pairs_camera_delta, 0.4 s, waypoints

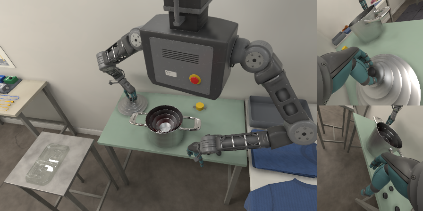R 201 290 1121, 21 78 60, -52 -43 74, 79, tips 15 0 124, 21 93 125, 4 94 126, -12 94 122. L -214 -55 1622, 11 70 70, -80 -36 49, 42, tips 15 -18 124, 24 -75 126, 5 -75 125, -10 -42 60. Base. Camera 1171, -11 -70 -71

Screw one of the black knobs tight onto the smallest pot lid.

R: position x=+0 y=+0 z=+0 grip=-1 thumb thumb_x=+0 thumb_y=+0 thumb_z=+0 index index_x=+0 index_y=+0 index_z=+0 middle middle_x=+0 middle_y=+0 middle_z=+0 ring ring_x=+0 ring_y=+0 ring_z=+0 | L: position x=+1 y=+1 z=-1 rotation rx=-6.8 ry=-41.2 rz=-41.2 grip=-1 thumb thumb_x=+0 thumb_y=-1 thumb_z=+0 index index_x=+0 index_y=+0 index_z=+0 middle middle_x=+0 middle_y=+0 middle_z=+0 ring ring_x=+0 ring_y=+1 ring_z=+5
